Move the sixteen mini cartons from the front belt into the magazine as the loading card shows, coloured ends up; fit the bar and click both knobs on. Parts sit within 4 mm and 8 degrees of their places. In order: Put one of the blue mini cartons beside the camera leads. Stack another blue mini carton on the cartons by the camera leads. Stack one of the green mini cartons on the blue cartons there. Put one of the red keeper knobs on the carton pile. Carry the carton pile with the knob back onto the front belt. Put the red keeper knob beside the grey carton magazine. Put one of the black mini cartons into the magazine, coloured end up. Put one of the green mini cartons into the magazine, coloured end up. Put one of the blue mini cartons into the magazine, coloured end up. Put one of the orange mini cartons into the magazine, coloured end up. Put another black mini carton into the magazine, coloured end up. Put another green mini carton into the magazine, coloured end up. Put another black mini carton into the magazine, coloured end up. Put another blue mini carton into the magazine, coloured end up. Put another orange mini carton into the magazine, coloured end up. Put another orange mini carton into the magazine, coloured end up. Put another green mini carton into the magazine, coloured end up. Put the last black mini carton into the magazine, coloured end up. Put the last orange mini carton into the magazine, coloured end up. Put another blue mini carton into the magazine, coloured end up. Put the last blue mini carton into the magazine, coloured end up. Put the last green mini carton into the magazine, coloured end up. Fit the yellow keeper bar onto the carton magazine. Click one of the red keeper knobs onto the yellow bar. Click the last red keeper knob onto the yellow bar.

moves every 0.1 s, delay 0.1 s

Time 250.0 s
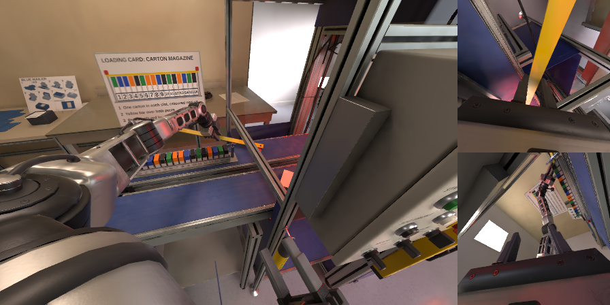C538 R520583282459474588453588504057e595591185 L486613424537585537523453585021e443558335 E536538

L500500497
L500501494
L499501494500501500500
L499499496500503500500
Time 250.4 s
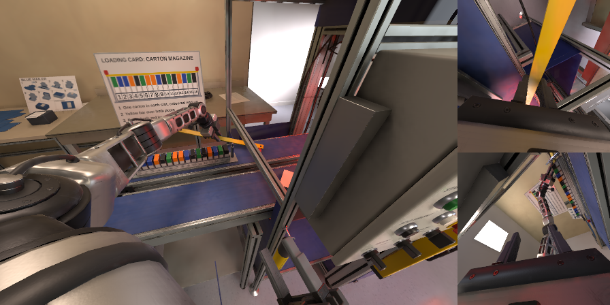C538 R520583282459474588453588504057e595591185 L486613422537585537523453585021e441559335 E536538

L500499497500504500500
L501500498500504500500
L501500498500505500500
L501499498500505500500
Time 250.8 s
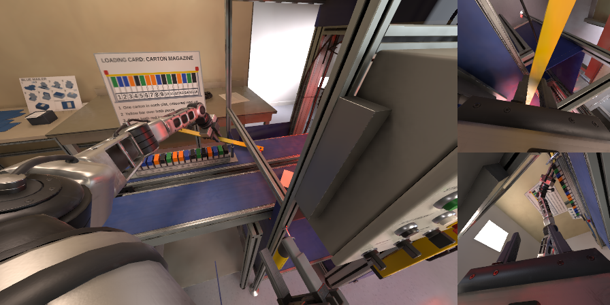C538 R520583282459474588453588504057e595590185 L486613421539585535527453584021e439559335 E536538

L500499498500505500500
L501499498500505500500
L501500498500505500500
L500500498500505500500
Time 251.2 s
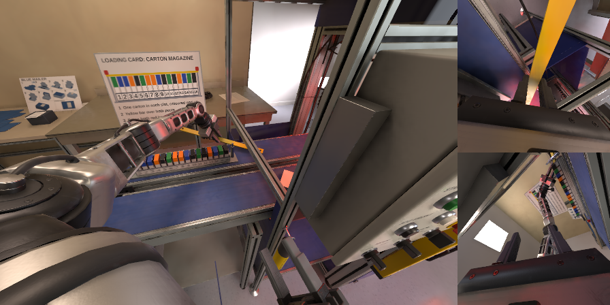C538 R520583282459474588453588504057e595591185 L487613420541585532533453582021e440559335 E536538

L500500498500505500500
L500499498500505500500
L500499499500504500500
L500499499500503500500
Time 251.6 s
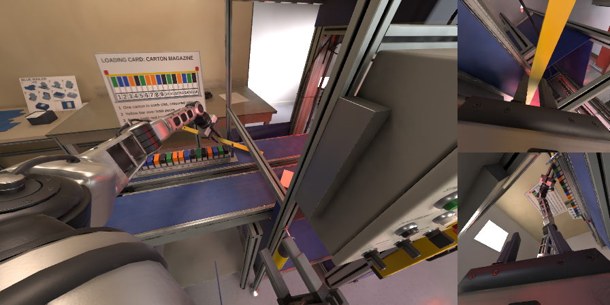C538 R520583282459474588453588504057e595591185 L487613419543586529540453579021e441559335 E536538

L500500499500503500500
hold
hold
hold
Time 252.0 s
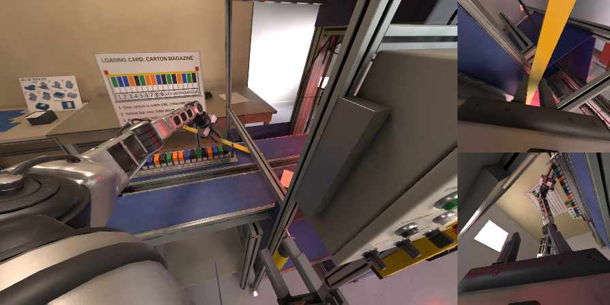C538 R520583282459474588453588504057e595591185 L487613419544586527543454577021e442558335 E536538

L499499502
L497499504
L495499507500499500500
L491499508500498500500
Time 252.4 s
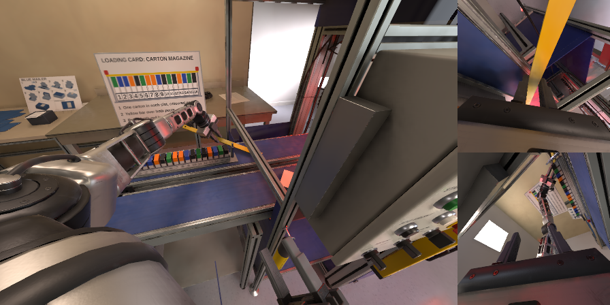C538 R520583282459474588453588504057e595591185 L486613420544586527543454578021e443558336 E536538

L485498506499495500500
L478498502498493501500
L471498499496490501500
L468499495495488501500
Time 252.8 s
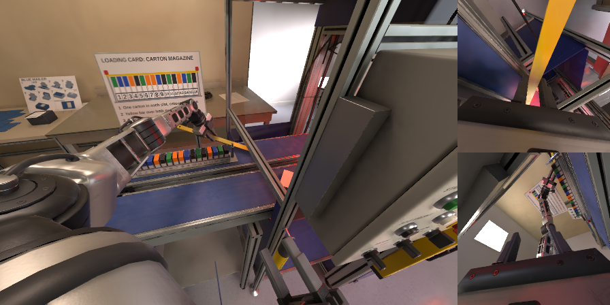C538 R520583282459474588453588504057e595591185 L479612422541586528537456582021e444557336 E536538

L467499491493487501500
L466498487492487500500
L467497484491486500500
L467496480490486499500e468492490
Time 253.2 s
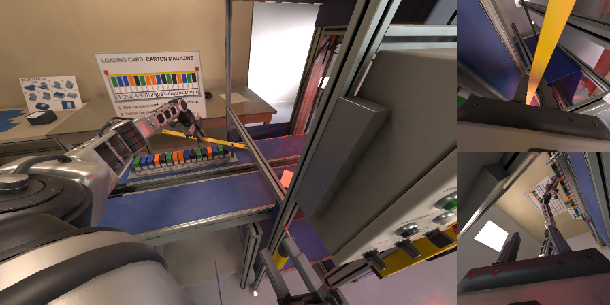C538 R520583282459474588453588504057e595590185 L464612418535590527520465591021e432557333 E536538

L472494477489486498500
L476492474488487498500
L481486473488488497500
L482481473488488497500
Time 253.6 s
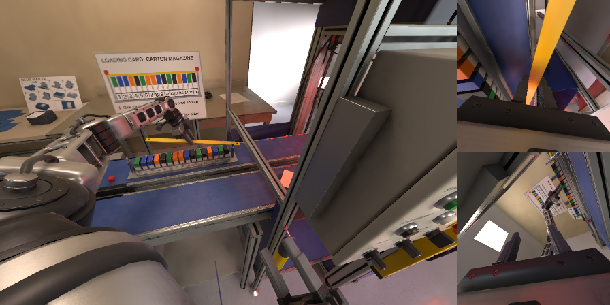C538 R520583282459474588453588504057e595590185 L453609408533593519500480598021e419553328 E536538

L486478474489489496500
L491477474490491496500
L496476472492493497500
L499478469494494498500
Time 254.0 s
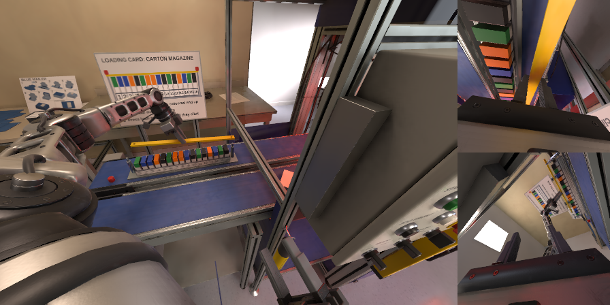C538 R520583282459474588453588504057e595590185 L448600397535593511483495598021e409548323 E536538

L502486471496495498500
L504494475498497499500
L505498478
L505499480
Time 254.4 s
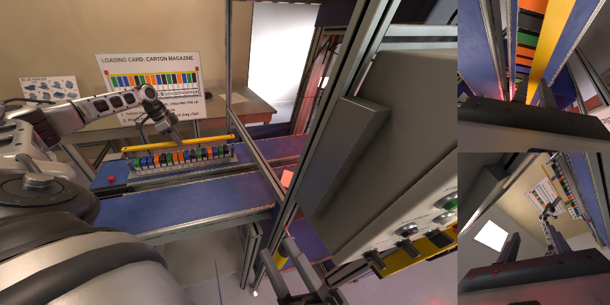C538 R520583282459474588453588504057e595591185 L449595385536593509477500597021e400540315 E536538

L503503488
L501506496500499500500
L500507500
L500505501
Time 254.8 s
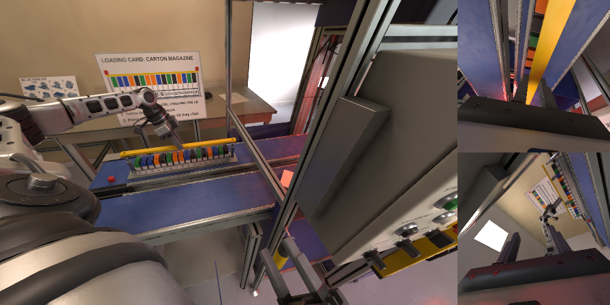C538 R520583282459474588453588504057e595591185 L450596381536593509476500597021e397537312 E536538

L500503500
hold
hold
hold
L500502500
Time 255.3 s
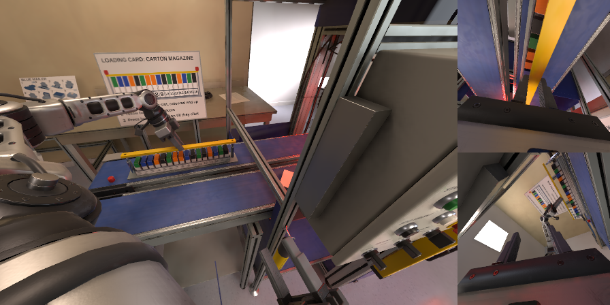C538 R520583282459474588453588504057e595591185 L450598381536593509476500597021e397537312 E536538

L500505500
L500508500
L500509500
L499512499
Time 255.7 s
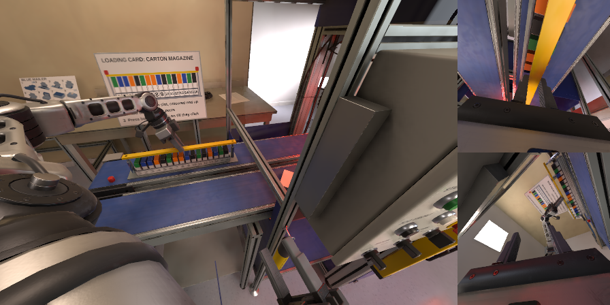C538 R520583282459474588453588504057e595591185 L450600381536593509476500597022e397537313 E536538

L500512499
L500509500
hold
hold
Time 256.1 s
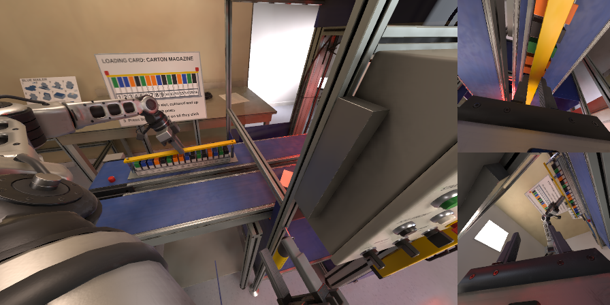C538 R520583283459474588453588504057e595591186 L450601381537593510476499597021e397537313 E536538

L500505500
L500502500
L500500499
L500499499
L500498499500501501500
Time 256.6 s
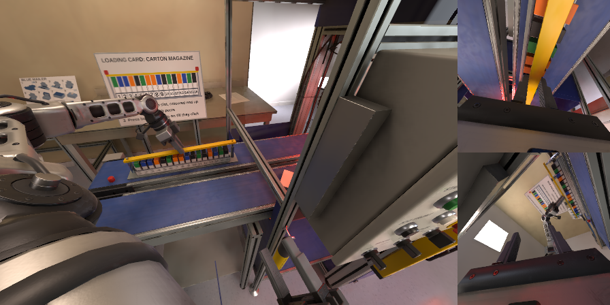C538 R520583282459474588453588504057e595591185 L450601381537593509476500597021e398537312 E536538

hold
hold
hold
hold
L500501500
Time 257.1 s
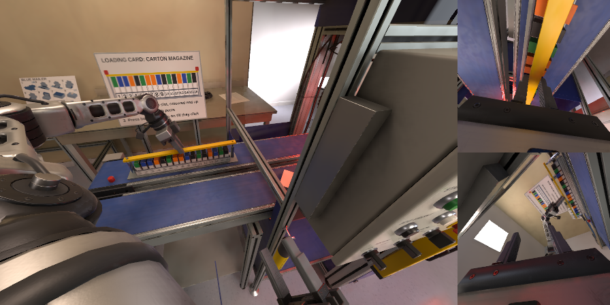C538 R520582282459474588453588504057e595591185 L450601380536593509477500597021e398537312 E536538

L500502500
L500504500499500501500
L500504500499500502500
L501504500
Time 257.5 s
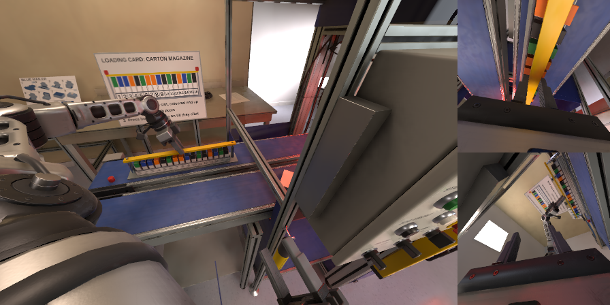C538 R520583282459474588453588504057e595591185 L450602380535593508477500597021e398538313 E536538

L500504499500500502500
hold
L500501500
hold
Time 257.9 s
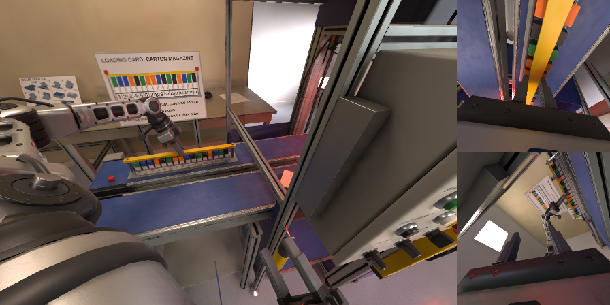C538 R520583282459474588453588504057e595591185 L450604380533594508477500597021e398539313 E536538

hold
L500499500500500500515
hold
hold
hold
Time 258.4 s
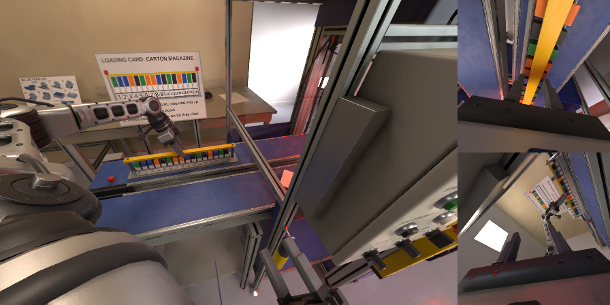C538 R520583282459474588453588504057e595591185 L450603380533594508477500597036e398539313 E536538

L499494500
L499481500500501500500
L508475501505509504500
L522480503513522512500
L535489505519533518500
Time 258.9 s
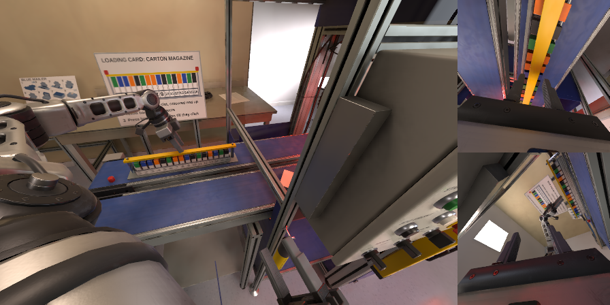C538 R520582282459474588453588504057e595591185 L451597380531595509482497598036e398538313 E536538

L540495506523539520500
L541499505525541520500
L540500505526541520500e516512513
L540502503527541519500e513509510
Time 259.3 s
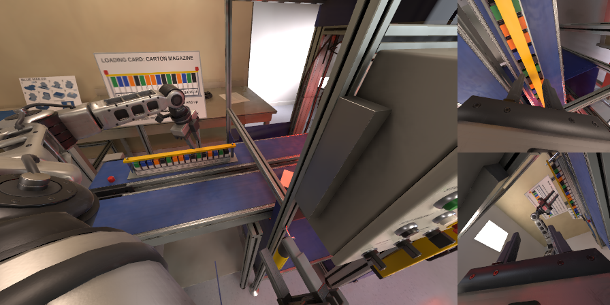C538 R520583282459474588453588504057e595591185 L467594382514595528539469587036e405545320 E536538

L539503502528541518500
L537505499528541516500
L535506497529541515500
L534509494529541514500
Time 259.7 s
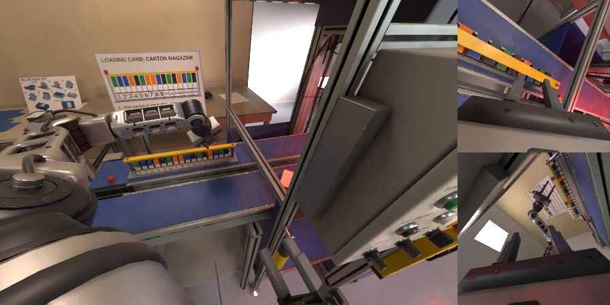C538 R520582282459474588453588504057e595591185 L483595383516581556587461532036e409548323 E536538

L532512491529542512500
L530514488530542510500
L526516484530542508500
L522519482527540507500
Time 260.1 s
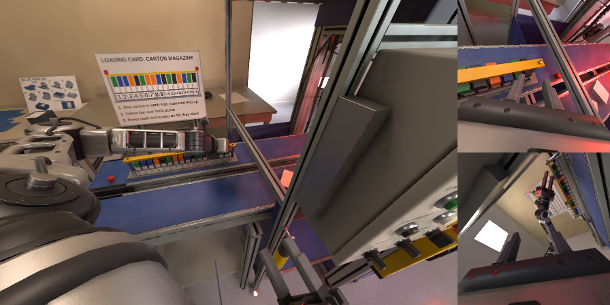C538 R520582282459474588453588504057e595591185 L497599380542558570590480461036e407551320 E536538

L517521483522534505500
L514521486517527503500
L510518493510516502500
L507514500
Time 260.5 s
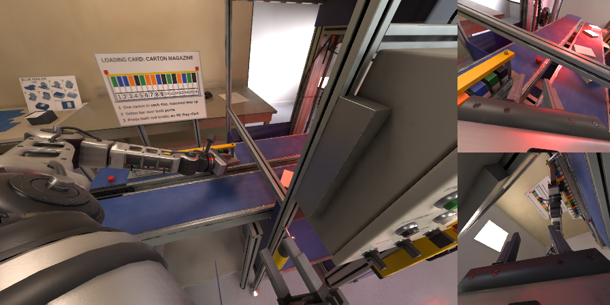C538 R520582282459474588453588504057e595591185 L506608372571541557560507420036e405555318 E536538

L505508503
L502504503
L500501502500500500500
hold
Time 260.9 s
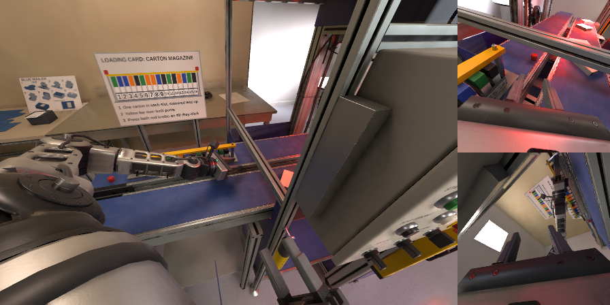C538 R520582282459474588453588504057e595591185 L508612373574539555555510417036e407559318 E536538

hold
L510502507501500499500
L521504514
L528506517501500499500
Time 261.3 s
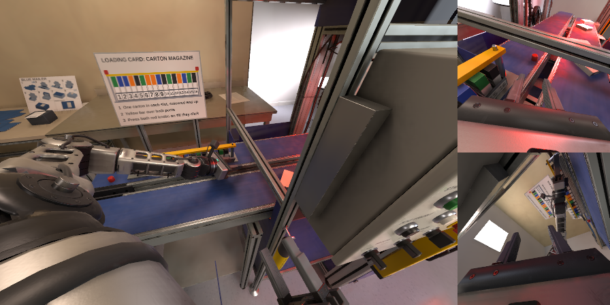C538 R520582282459474588453588504057e595591185 L509612374574539555555511417036e408560319 E536538

L529506518
L528507517
L525505517
L521505516
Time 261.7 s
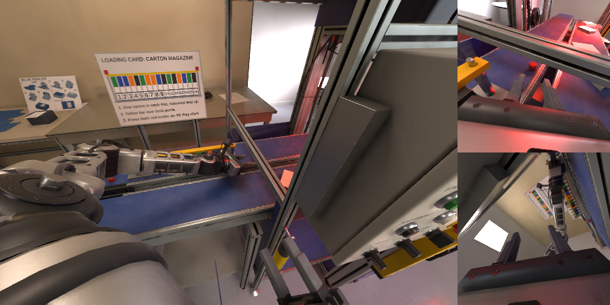C538 R520582282459474588453588504057e595591185 L521615381575537555555511417036e420566324 E536538

L518504514
L515505512
L512505511
L508504509
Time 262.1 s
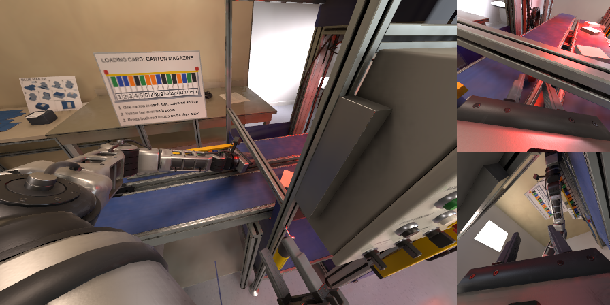C538 R520582282459474588453588504057e595591185 L529617388575537555555511417036e429569327 E536538

L506502508
L505501506
L504501504
hold
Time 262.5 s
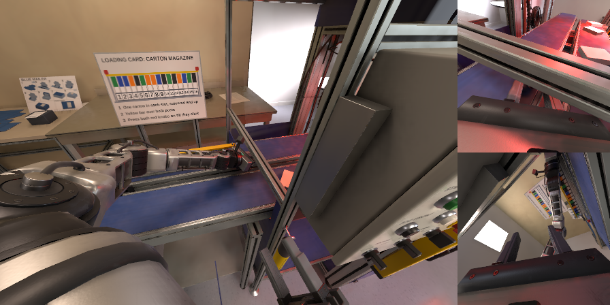C538 R520582282459474588453588504057e595591185 L532618391575538555555511417036e433570328 E536538

hold
L500500500500500500478
hold
hold
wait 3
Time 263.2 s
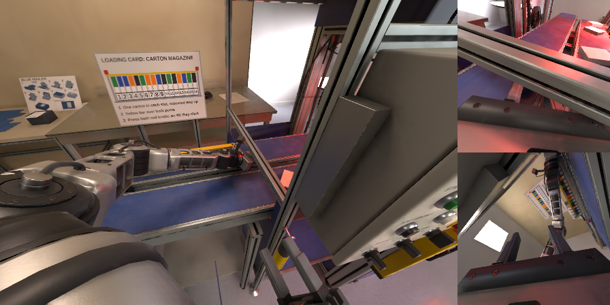C538 R520582282459474588453588504057e595591185 L533618391575538555555511417035e434570329 E536538

hold
hold
hold
L500500500500500500490
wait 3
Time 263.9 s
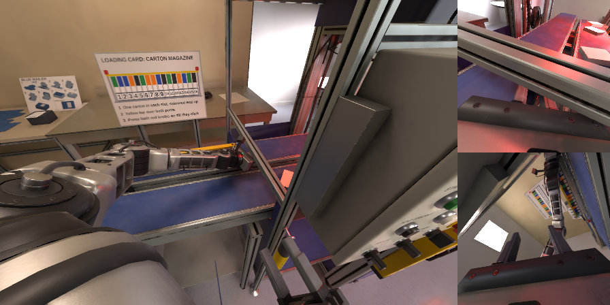C538 R520582282459474588453588504057e595591185 L533618391575538555555511417021e434570329 E536538

hold
L498499498
L496498496
L494497493
L492496491
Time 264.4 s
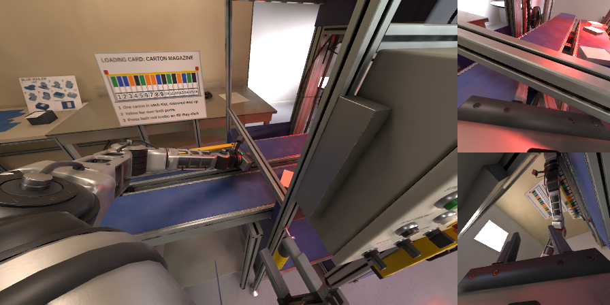C538 R520582282459474588453588504057e595591185 L532618390575538555555511417021e433569328 E536538

L488495488
L484494484
L482494480499499499500
L479495476
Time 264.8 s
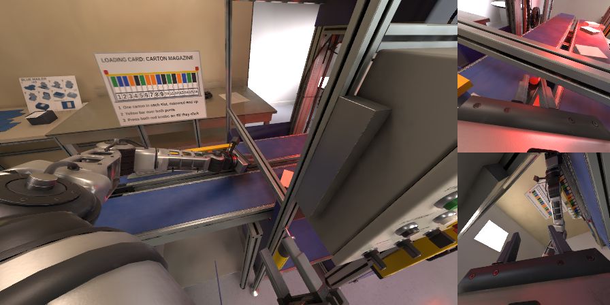C538 R520582282459474588453588504057e595591185 L526615384574538555556511418021e426567327 E536538

L473496470498498498500
L469498466497497497500
L473500463496497497500
L479502463496497497500
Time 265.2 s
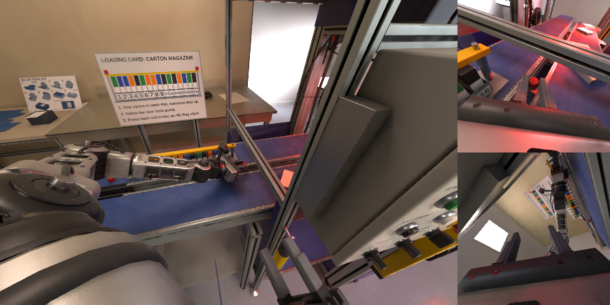C538 R520582282459474588453588504057e595591185 L515614371573538557559506419021e413565320 E536538

L487504470497498497500
L492505480498498498500
L496505489
L497504493
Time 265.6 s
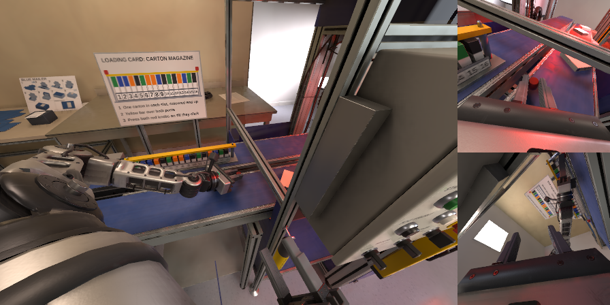C538 R520582282459474588453588504057e595591185 L509616360573537557562501421021e406563315 E536538

L499502497499500500500
L499501499
hold
hold
L500503500
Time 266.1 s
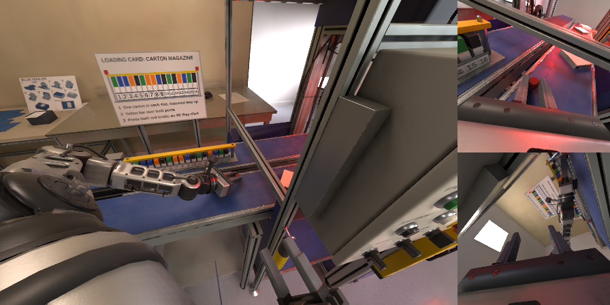C538 R520582282459474588453588504057e595591185 L509617359573538557562500421021e406563315 E536538

L500506500
L500506500
L500503500500500500519
hold
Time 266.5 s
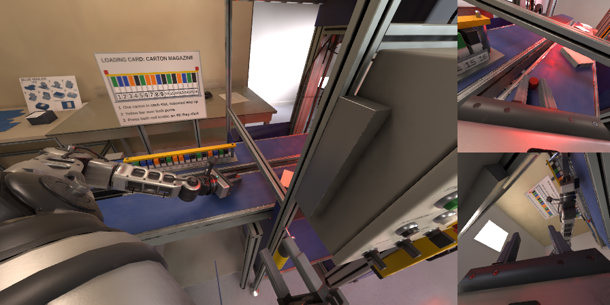C538 R520582282459474588453588504057e595591185 L509618359573538557562500421021e406564314 E536538

L501501500
hold
L500500501500499500500
L500500501497496503500
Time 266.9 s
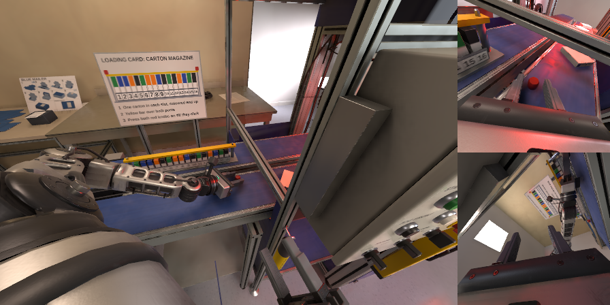C538 R520582282459474588453588504057e595591185 L509619359573538557562500421040e406564314 E536538

L500500500493492508500
L499500500489486512500
L499501499484483515500e519497517
L499503499480481516500
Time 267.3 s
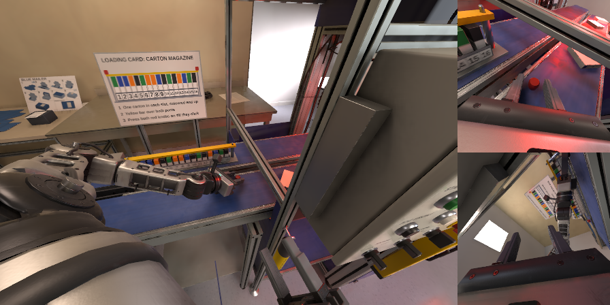C538 R520582282459474588453588504057e595591185 L509618359561550562571500430040e409563318 E536538

L498503499478480516500
L498503497479482514500
L499501498482484511500
L499501498487488507500
